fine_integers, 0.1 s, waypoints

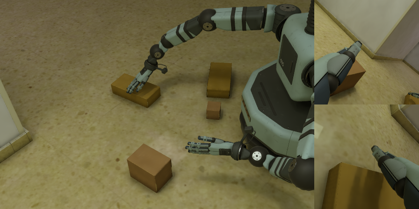R 648 -341 77, -11 -3 -99, 96 25 -11, 25, tips 46 87 62, 22 120 81, 4 129 85, -15 122 82. L 431 127 216, 34 -93 -8, -94 -35 3, 25, tips 47 -87 62, 22 -120 81, 4 -129 85, -15 -122 82. Camera 587 1029 1176, 1 -75 -66, -99 6 -8
64809,-34137,7715,-18810,-24289,1415,2480,4618,8714,6244,2206,12020,8133,405,12888,8524,-1470,12179,8223,43073,12675,21585,15470,-10450,13933,2494,4659,-8720,6219,2207,-12017,8136,378,-12930,8511,-1513,-12167,8220

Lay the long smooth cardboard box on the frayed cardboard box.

64792,-34200,6823,-18805,-24289,1424,2488,4649,8711,6215,2200,12032,8119,412,12890,8520,-1510,12173,8236,43089,12633,21623,15468,-10459,13944,2428,4660,-8716,6223,2200,-12032,8120,303,-12848,8533,-1522,-12166,8222
